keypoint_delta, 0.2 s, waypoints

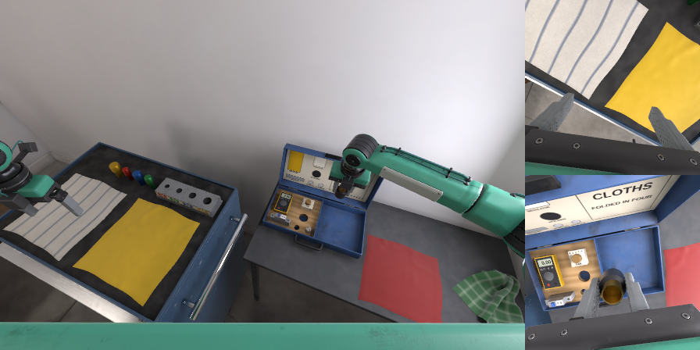R 273 619 461, 6 99 11, 93 -1 -37, 34. L -543 506 309, 0 100 0, 100 0 0, 110. Base. Head 0 49. Camera 828, 0 76 65, 100 0 0

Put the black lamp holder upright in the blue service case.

R444503501532499487468500512 L500500500500500500500500500 B500500500 E501500
